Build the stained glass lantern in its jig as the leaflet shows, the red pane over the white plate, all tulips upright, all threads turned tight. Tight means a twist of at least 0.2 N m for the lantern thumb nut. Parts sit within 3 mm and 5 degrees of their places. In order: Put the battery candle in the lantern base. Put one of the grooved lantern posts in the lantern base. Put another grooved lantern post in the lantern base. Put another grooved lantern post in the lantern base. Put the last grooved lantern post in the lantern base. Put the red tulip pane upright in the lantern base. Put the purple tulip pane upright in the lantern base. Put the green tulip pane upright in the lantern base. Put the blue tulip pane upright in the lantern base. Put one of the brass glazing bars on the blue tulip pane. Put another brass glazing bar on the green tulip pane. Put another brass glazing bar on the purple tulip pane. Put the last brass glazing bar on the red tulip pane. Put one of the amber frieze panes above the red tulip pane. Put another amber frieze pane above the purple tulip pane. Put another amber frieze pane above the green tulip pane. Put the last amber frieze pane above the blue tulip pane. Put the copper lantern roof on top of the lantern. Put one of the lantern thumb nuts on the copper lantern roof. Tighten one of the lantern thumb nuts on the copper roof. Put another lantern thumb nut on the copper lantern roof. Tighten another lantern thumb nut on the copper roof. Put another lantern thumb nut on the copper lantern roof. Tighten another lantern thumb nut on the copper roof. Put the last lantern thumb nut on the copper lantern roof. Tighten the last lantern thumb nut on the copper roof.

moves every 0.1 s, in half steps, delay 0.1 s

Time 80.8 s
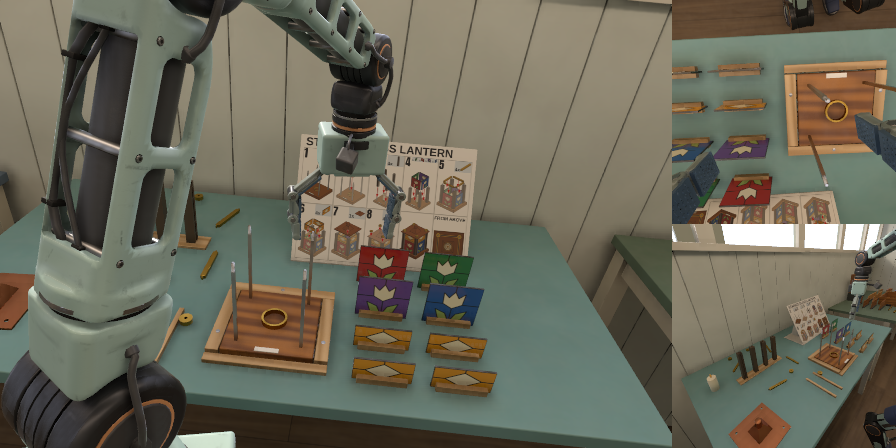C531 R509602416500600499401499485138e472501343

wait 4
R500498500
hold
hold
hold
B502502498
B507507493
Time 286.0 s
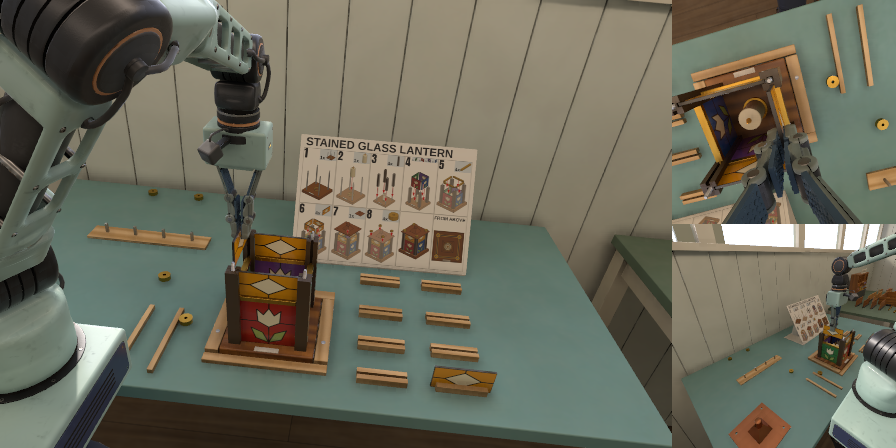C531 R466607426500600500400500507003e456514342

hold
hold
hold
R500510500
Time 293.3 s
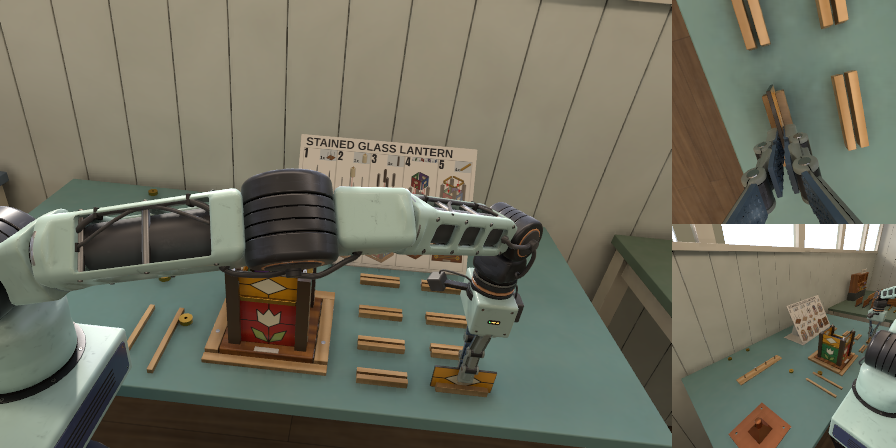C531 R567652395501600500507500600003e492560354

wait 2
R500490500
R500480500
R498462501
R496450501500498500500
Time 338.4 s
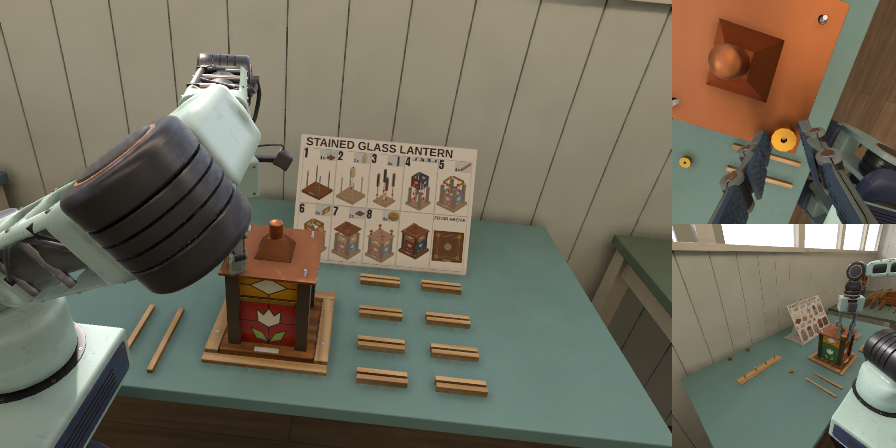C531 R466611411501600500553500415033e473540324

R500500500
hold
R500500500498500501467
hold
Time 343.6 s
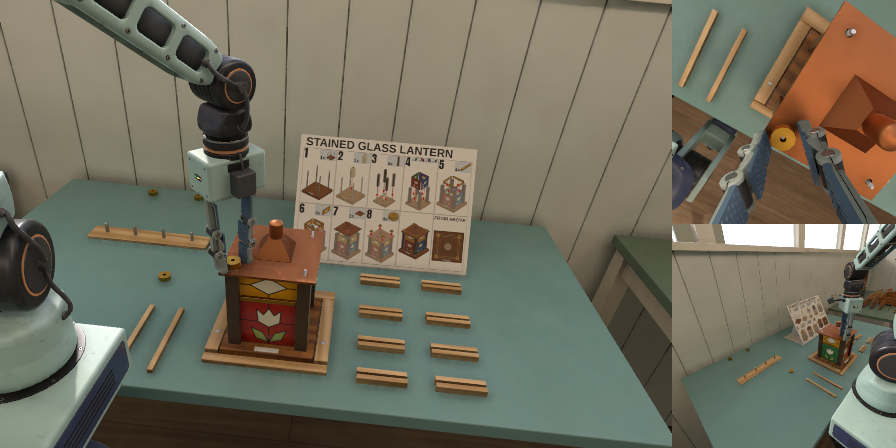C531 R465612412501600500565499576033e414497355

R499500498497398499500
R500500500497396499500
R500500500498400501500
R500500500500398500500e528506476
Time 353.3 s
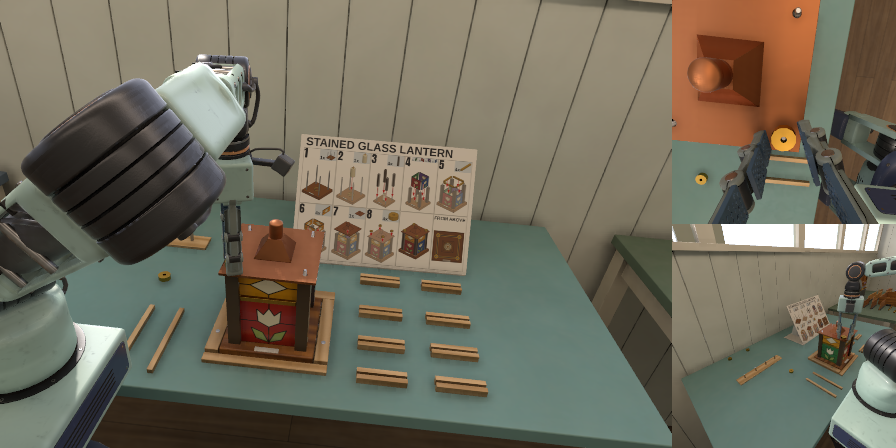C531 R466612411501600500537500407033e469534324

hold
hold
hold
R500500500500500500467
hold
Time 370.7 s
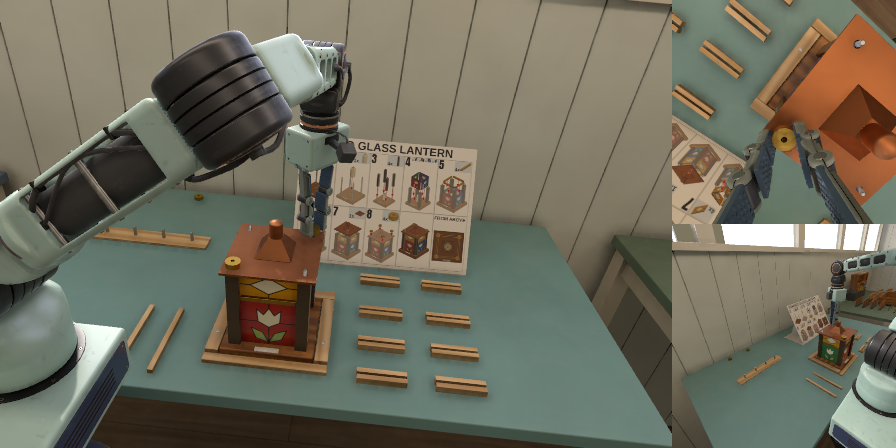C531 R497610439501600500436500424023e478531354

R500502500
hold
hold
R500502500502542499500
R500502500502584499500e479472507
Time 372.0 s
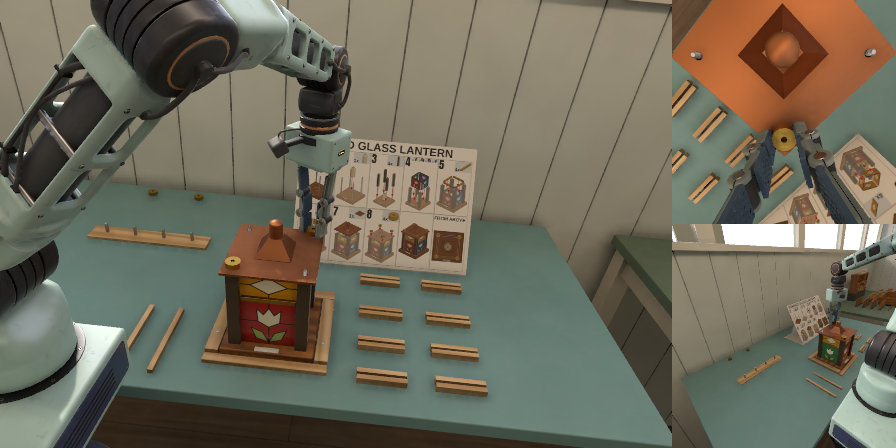C531 R497611439500600500423500564023e465518361

R500502500501600497500
R500500500501598497500e471480521
R502500499500602500500
R502500499500600500500
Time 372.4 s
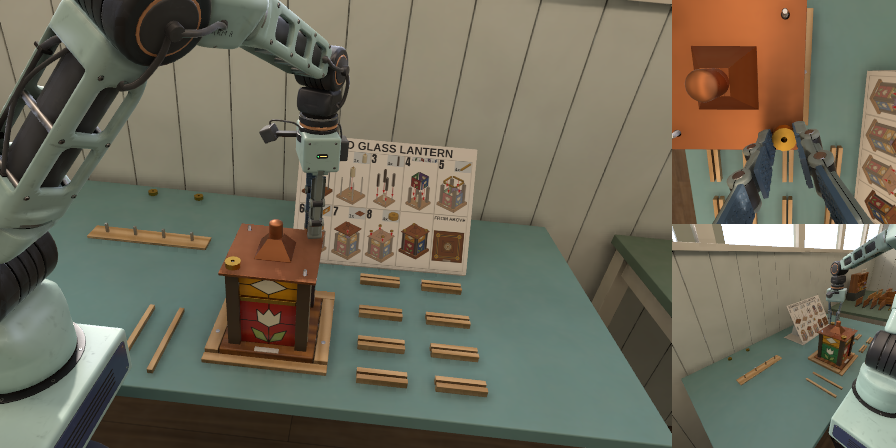C531 R497611440500600500488500599023e458513366

R502500499502600499500e476484521
R502500499501602497500
R500500500499600498500e477488519
R500500500500600500500
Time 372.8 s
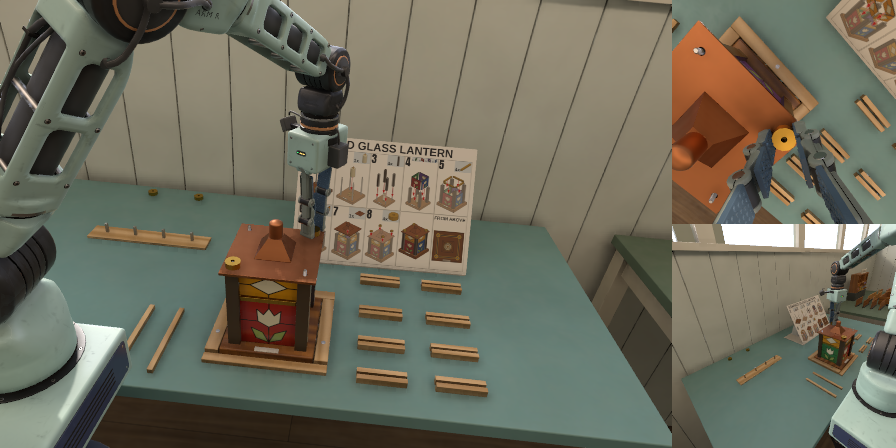C531 R497611440500600500561500579023e453509371

R501500497502598499500
R499500498502594499500e482490515
R499500498499560498500
hold
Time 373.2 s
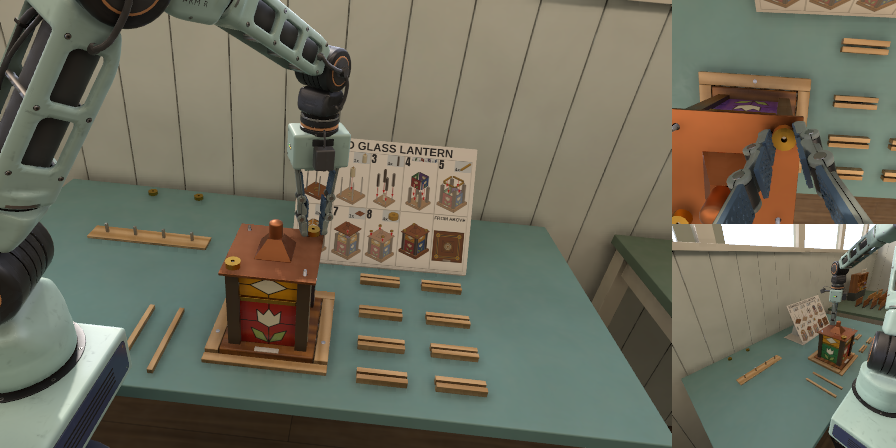C531 R497611440500600500598500521023e449507374

R499500498500502500500
hold
hold
R499500498499498498510
hold
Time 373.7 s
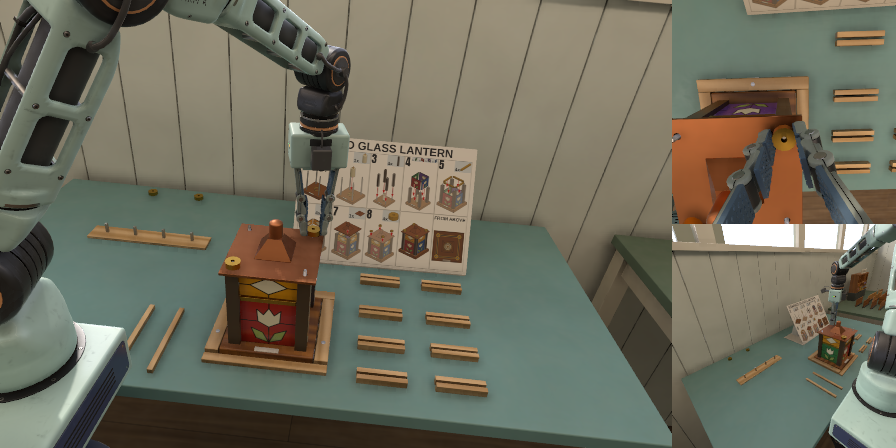C531 R497611440500600500599500517023e448507375

hold
hold
R501500502500492500500
R500500500498456501500
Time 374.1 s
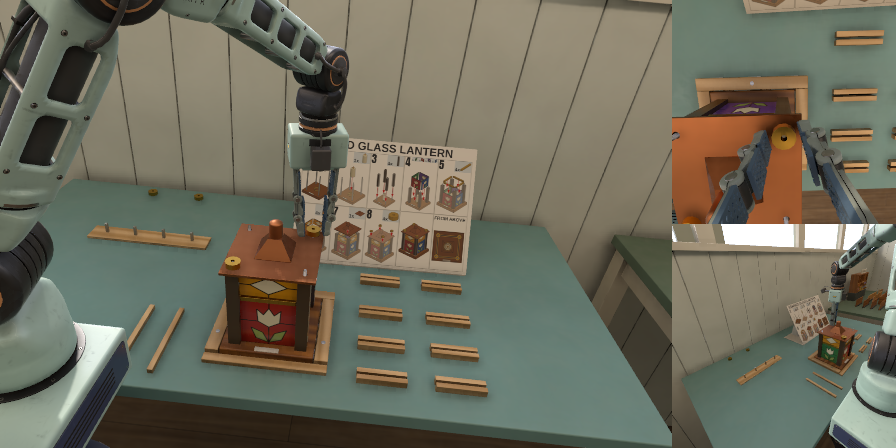C531 R497611439501600500598499518033e448507375

R500500500498418501500e520510485
R500500500498402501500
R502500499498396501500
R500500500498396501500e524512479
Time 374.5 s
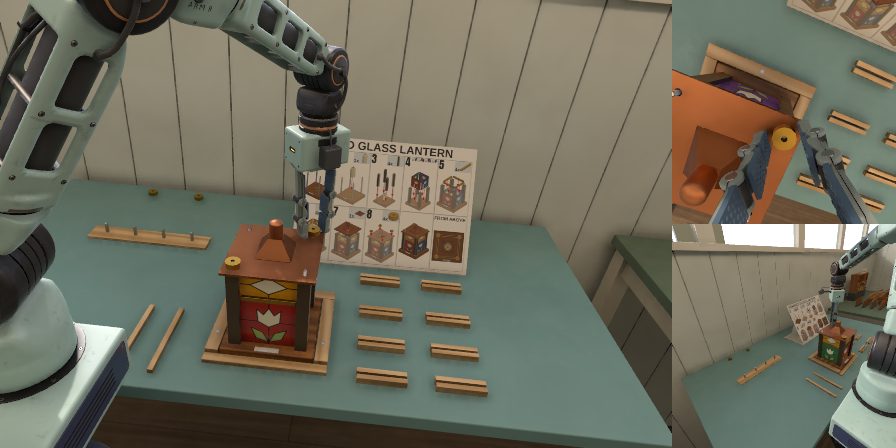C531 R497611439501600499577500564033e451508372

R500500500500396500500
R500500500501396502500
R500500500498398501500e529518479
R500502500498398501500
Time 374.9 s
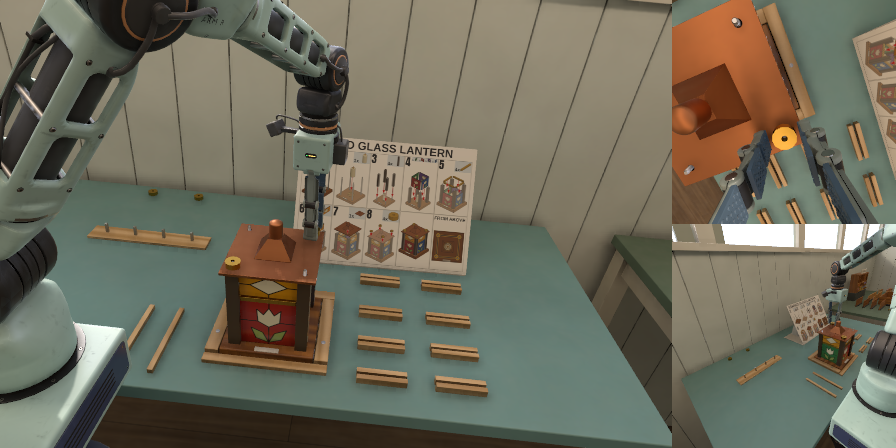C531 R497611439501600500508500600033e456511368

R500502500498398501500e533522478
R500500500498396501500
R500500500498398501500e533526478
R500500500498398501500
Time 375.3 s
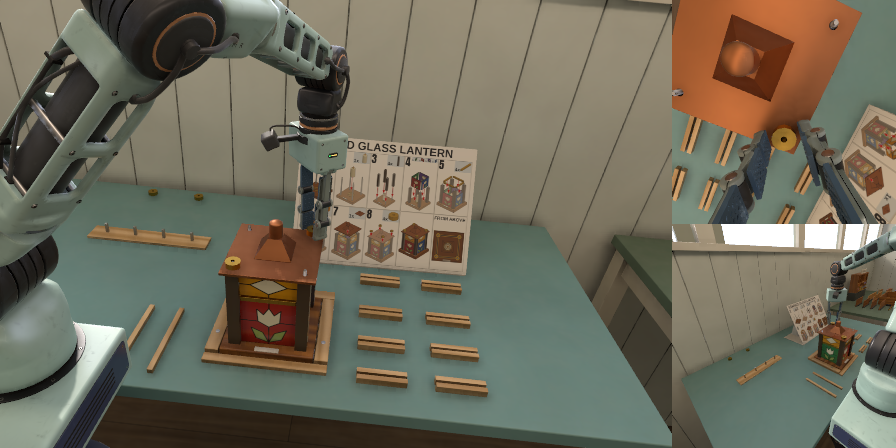C531 R497611439501600499436501576033e463515363

R502500499500398500500
R501500502500396500500e535534479
R500502500498398501500
R500502500498396501500
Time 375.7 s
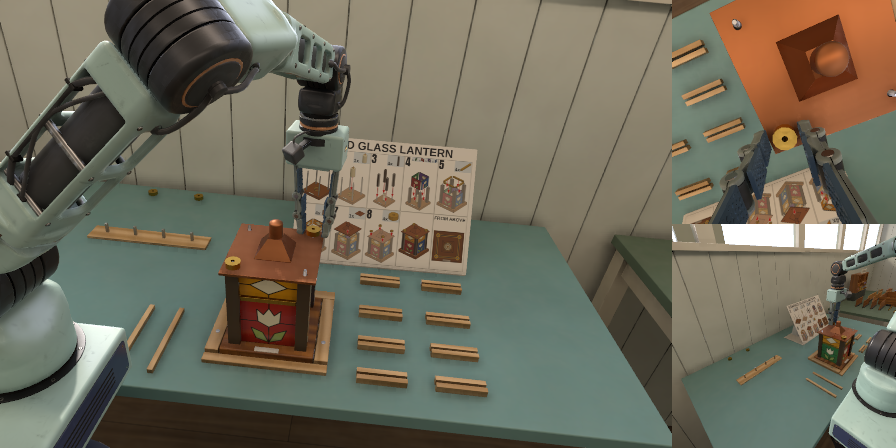C531 R497611440501600500400501509033e470522358

R500500500498398501500e533538484
R500500500498398501500
R500502500498398501500
R498500501500396500500e528540488
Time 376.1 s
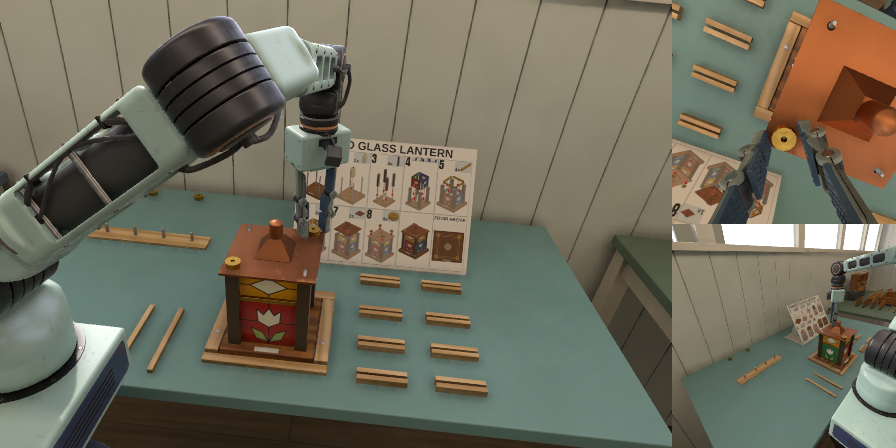C531 R497611439501600500423500436033e477530355

R500500500500396500500
R502500499498398501500
R500500500498398501500e524540496
R498500501498396501500
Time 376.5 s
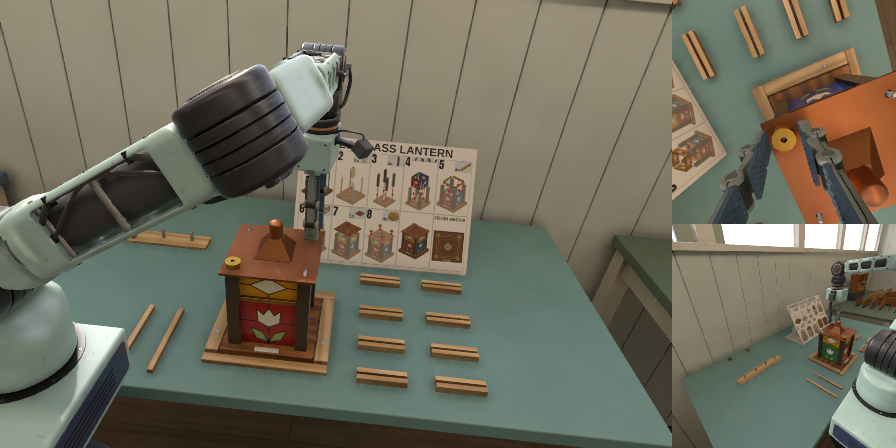C531 R497611439501600500491500400033e482538353

R500502500498398501500
R500500500500398500500e519536500
R500500500500406500500
R500500500500440500500
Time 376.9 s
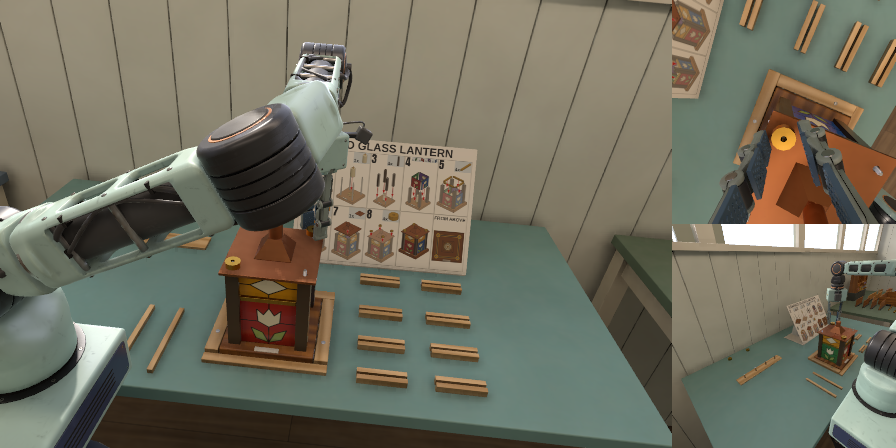C531 R497611440501600500564500423033e487546352

R499500503500480500500
R500500500500496500500
hold
R500500500
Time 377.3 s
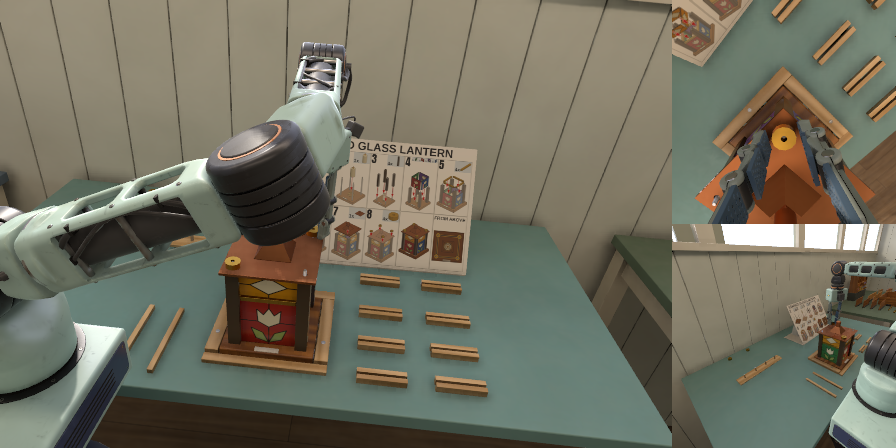C531 R497611440501600500582500443033e488549352

R498500501500502500467
hold
hold
hold
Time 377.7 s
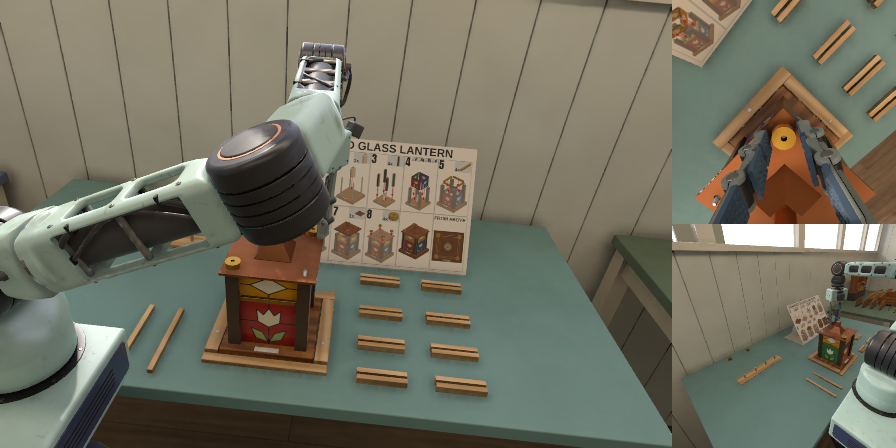C531 R497611439501600500582500443028e488548352

hold
hold
R502500499500506500500
R502500499500546500500e496490501
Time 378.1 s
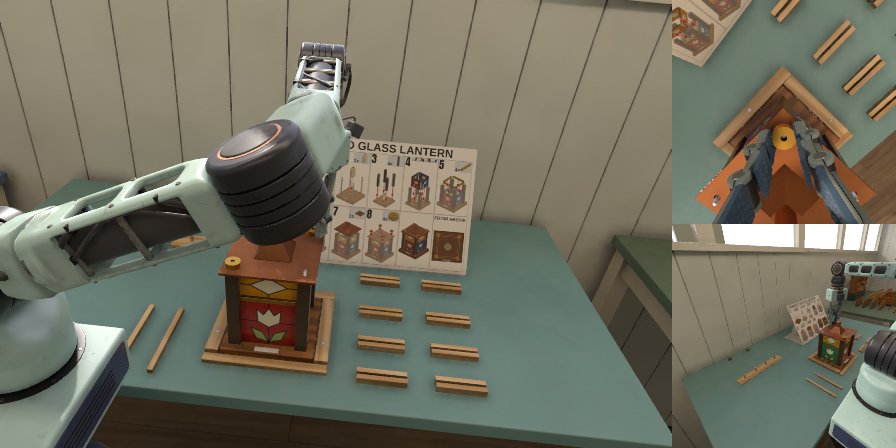C531 R497611440501600500582500443023e488548352

R502500499500588500500
R500502500500604500500
R502502499500610500500e479464501
R502502499502610499500
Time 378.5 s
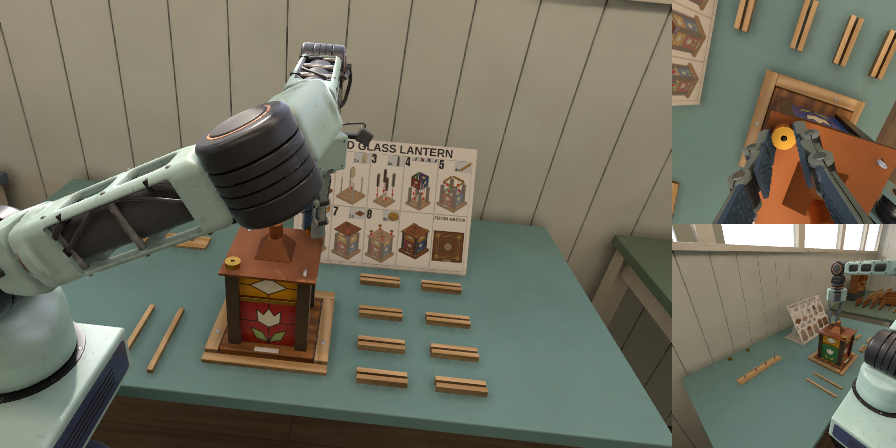C531 R497611440500600500541500409023e485543353

R502502499501608497500e478462503
R502502499499608498500
R502502499500610500500e474460509
R502502499500610500500
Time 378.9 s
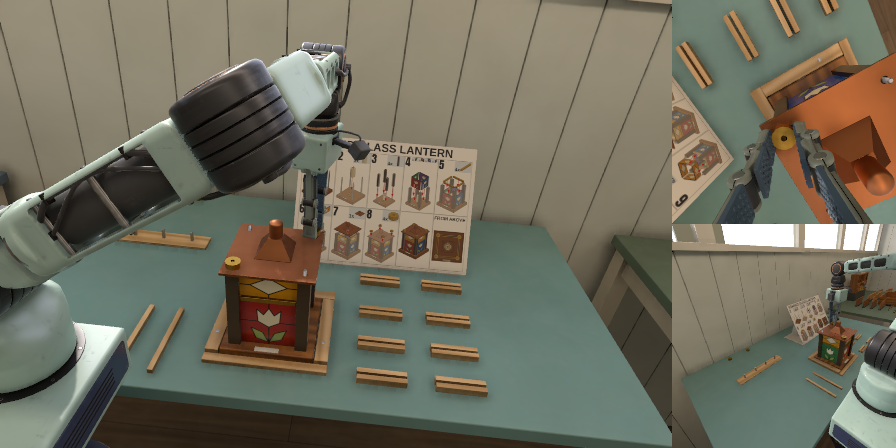C531 R497611440500600500460500408023e480535354

R502502499499608498500e470462512
R500502500499608498500
R501502497501610497500e467462514
R499502498501608497500
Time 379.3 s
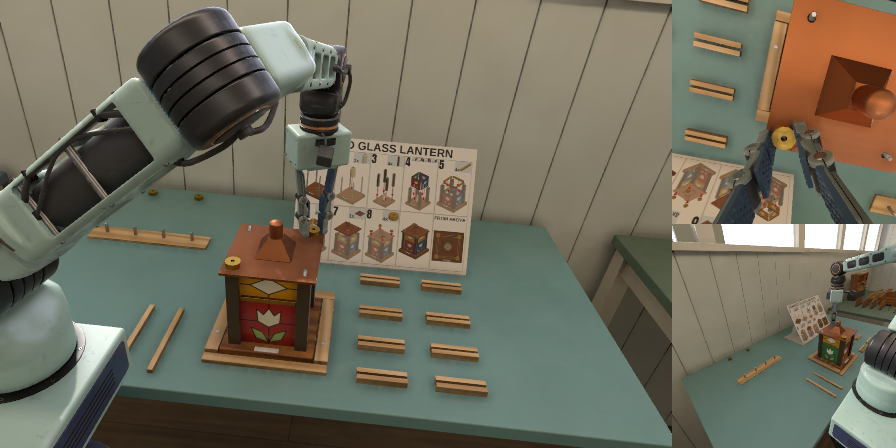C531 R497611440500600500405500468023e474526356

R499502498500608500500
R499502498500610500500e465466522
R499502498499608498500
R499502498500610500500e468472524
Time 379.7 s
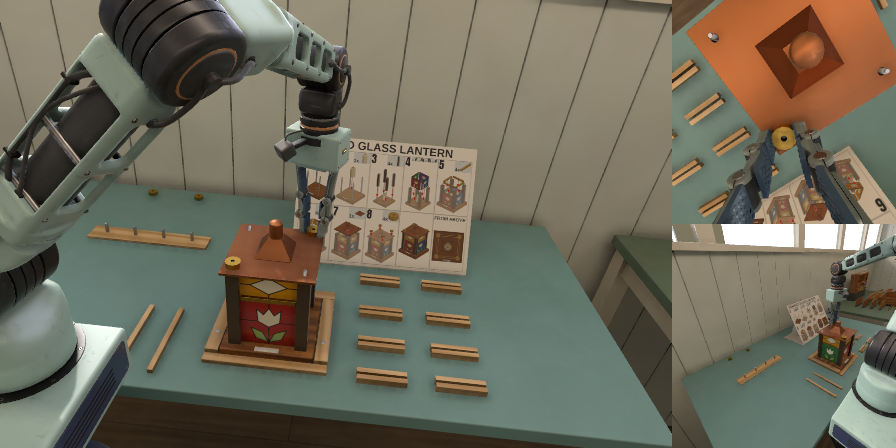C531 R497611440500600500412500548023e466518360

R499502498500608500500
R499502498500610500500e468478524
R499502498500608500500
R499502498502610499500e471482521
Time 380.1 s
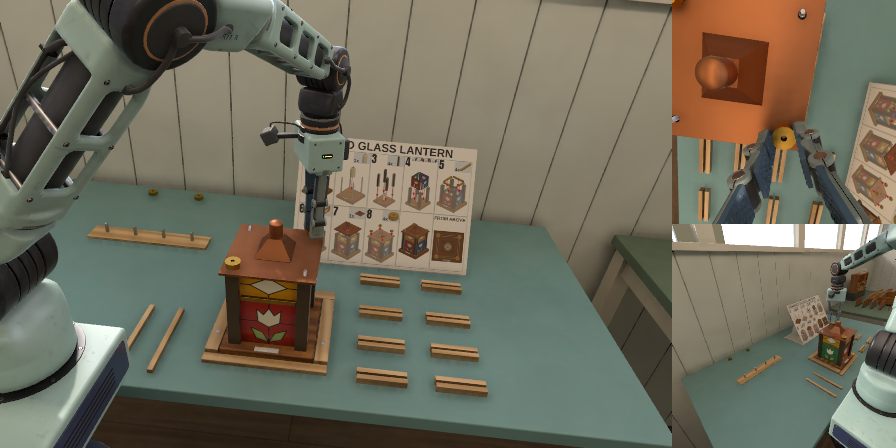C531 R497611440500600500476500597023e459513366

R500502500501608497500
R500502500499606498500
R498500501500608500500e477488520
R498500501502608499500
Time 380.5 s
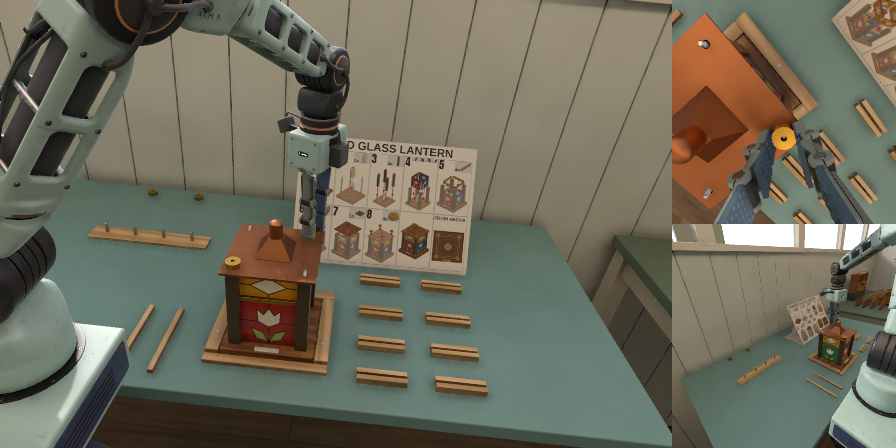C531 R497611440500600499556500583023e453509371

R500500500502608499500
R500500500502610499500e480492515
R500500500502602499500
R500500500500564500500
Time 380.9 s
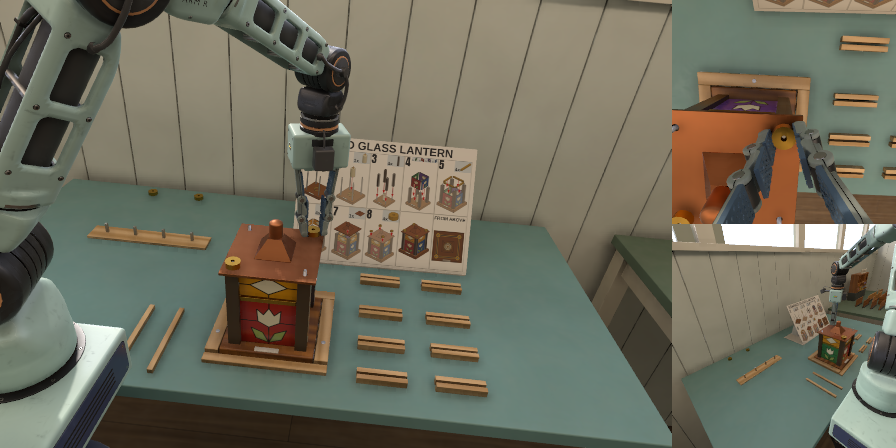C531 R497611439500600500599500515023e448507375

hold
hold
hold
R500500500499500498510
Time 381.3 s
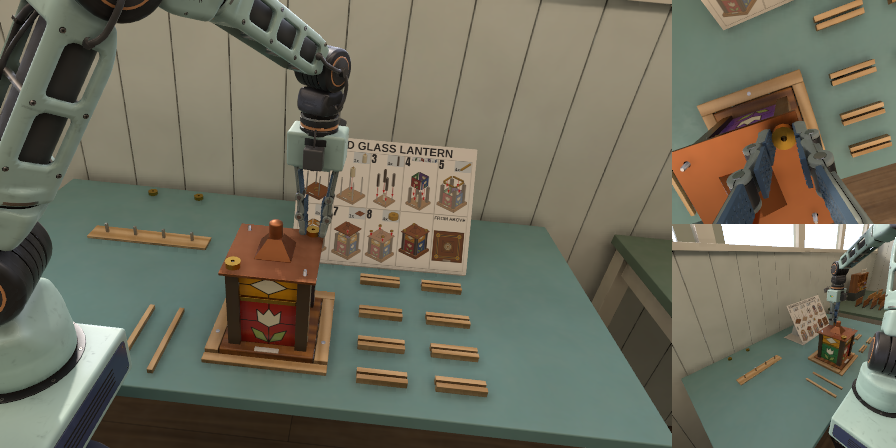C531 R497611439500600500599500487023e447507376

hold
R500500500500500500500
hold
R500500500500476500500
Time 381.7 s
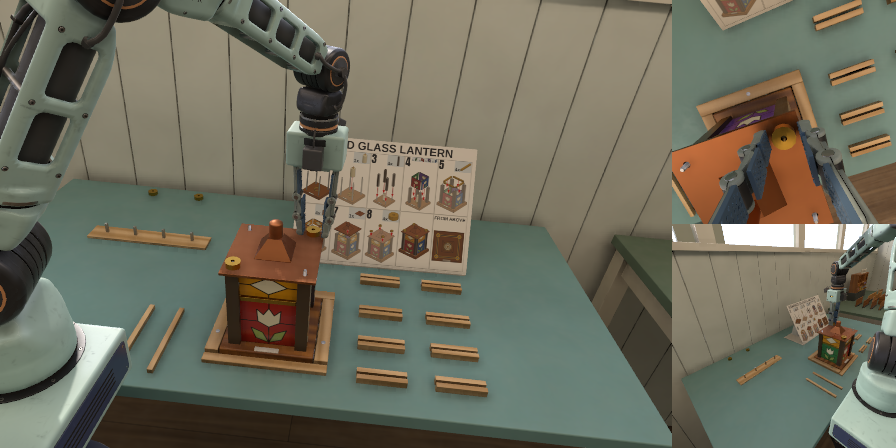C531 R497611439500600500599500486033e447506376

R500500500500434500500e514504487
R500502500498406501500
R502502499498398501500
R501500502500398500500e521510480
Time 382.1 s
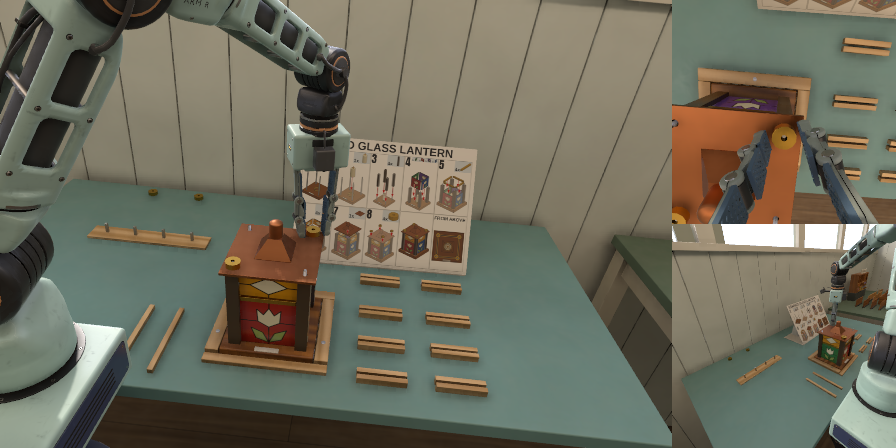C531 R497612439500600499593500538033e449507374

R500498500500398500500
R499500498498396501500e524512479
R498500501498398501500
R500502500500396500500e526516478
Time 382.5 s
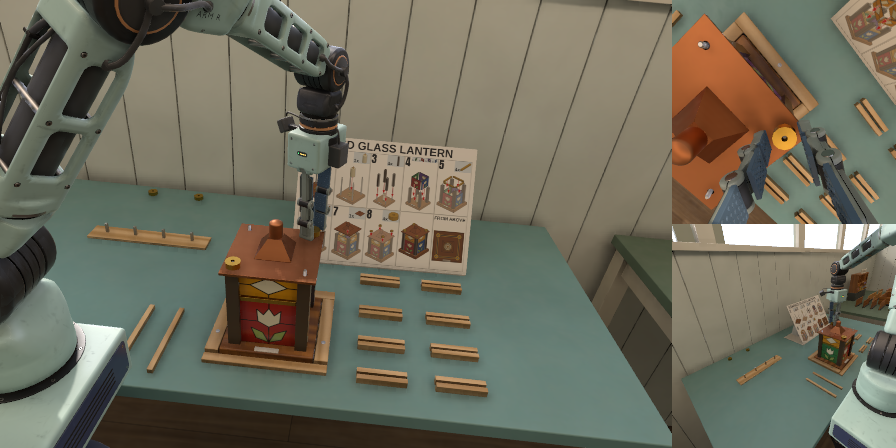C531 R497611440500600499539500592033e453509370

R500500500498398501500
R502500499498398501500e531520479
R501500502498396501500
R499502498498398501500e532524476
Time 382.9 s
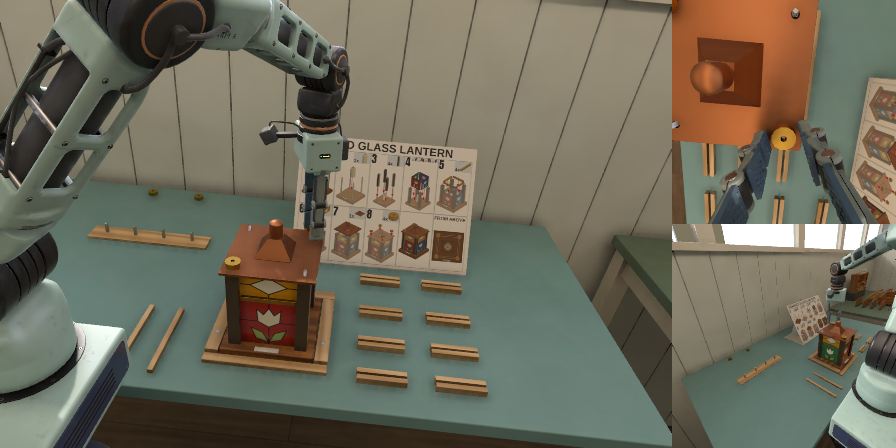C531 R497611440501600499462501593033e459513365

R500502500500398500500
R502500499500396500500
R500500500498398501500e535532479
R498500501498398501500
